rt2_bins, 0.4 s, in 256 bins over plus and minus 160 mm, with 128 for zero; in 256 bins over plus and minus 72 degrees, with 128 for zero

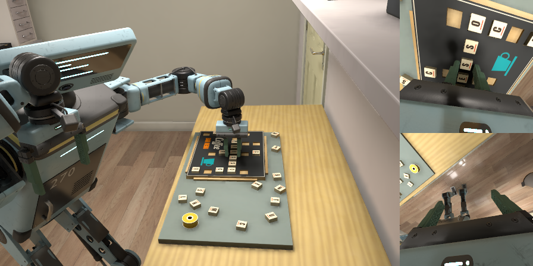R 367 -227 1136, 0 0 -100, 0 -100 0, 110. L 454 418 858, 1 -4 -100, -94 -34 0, 33. Base. Camera 929 -628 1505, -45 78 -44, 88 47 -7

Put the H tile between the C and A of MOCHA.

0 128 128 128 128 128 128 0 127 80 139 129 127 109 171 128 128 128
